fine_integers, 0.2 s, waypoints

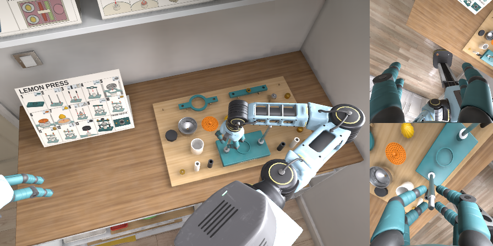R 298 -348 1048, 0 0 -100, -99 -14 0, 16, tips 19 -16 130, 19 16 130, -19 14 129, -19 -15 129. L 412 260 1467, 0 0 -100, 0 -100 0, 112, tips 19 66 131, 19 -66 131, -19 -66 131, -19 66 131. Base. Camera 98 81 2047, 33 -32 -89, -69 -72 0
29799,-34790,104765,-23746,20557,-74,1637,1865,-1620,13032,1857,1637,13021,-1857,1378,12936,-1857,-1453,12922,41204,26047,146714,-31415,-13,22,11170,1857,6608,13105,1857,-6611,13103,-1857,-6610,13103,-1857,6611,13103,0,0,0

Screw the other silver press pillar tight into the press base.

28608,-35406,104814,-29536,10621,-51,1954,1865,-1796,13069,1857,1720,13049,-1857,1721,13082,-1857,-1746,13088,41165,26062,146727,-31420,-11,14,11170,1857,6608,13105,1857,-6611,13103,-1857,-6610,13103,-1857,6611,13103,6,8,0
